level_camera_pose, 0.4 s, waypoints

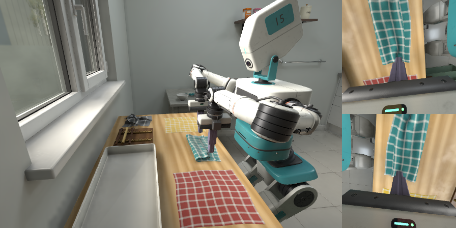R 155 432 916, 1 100 -9, -100 0 -10, 0. L 173 432 715, -1 100 9, 100 0 10, 0. Base. Camera 485, -1 34 94, 100 1 0
R539608479501600491400500490000 L543608429499600509600500510000 B500500500

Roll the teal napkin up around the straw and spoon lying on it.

R539608479501600491400500490007 L543608429499600509600501509008
